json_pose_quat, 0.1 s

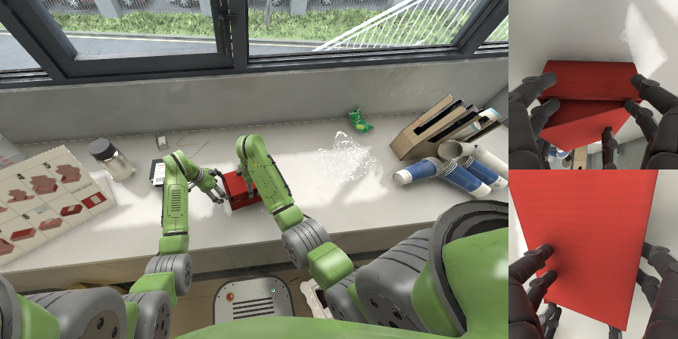R 513 -42 96, 9 2 -100, -96 -24 -10, 95, tips 18 -54 147, 18 57 146, -18 57 146, -18 -56 146. L 510 78 80, 11 -43 -90, 97 24 0, 86, tips 19 51 147, 18 -51 147, -18 -51 146, -18 49 146. Base. Head -7 56. Camera 98 -8 812, 55 -7 -83, -13 -99 0
{"right": {"position": [0.513, -0.042, 0.096], "rotation": [0.038, -0.788, 0.613, -0.029], "gripper": 0.095, "thumb": [0.018, -0.054, 0.147], "index": [0.018, 0.057, 0.146], "middle": [-0.018, 0.057, 0.146], "ring": [-0.018, -0.056, 0.146]}, "left": {"position": [0.510, 0.078, 0.080], "rotation": [0.181, 0.600, 0.767, -0.141], "gripper": 0.086, "thumb": [0.019, 0.051, 0.147], "index": [0.018, -0.051, 0.147], "middle": [-0.018, -0.051, 0.146], "ring": [-0.018, 0.049, 0.146]}, "base": [0.000, 0.000, 0.000], "head": [-0.126, 0.979]}

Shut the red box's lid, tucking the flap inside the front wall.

{"right": {"position": [0.503, -0.054, 0.098], "rotation": [0.025, -0.789, 0.614, -0.021], "gripper": 0.092, "index": [0.018, 0.055, 0.146], "middle": [-0.018, 0.055, 0.146], "ring": [-0.018, -0.055, 0.147]}, "left": {"position": [0.509, 0.078, 0.064], "rotation": [0.169, 0.603, 0.768, -0.133], "middle": [-0.018, -0.029, 0.147], "ring": [-0.018, 0.036, 0.147]}}
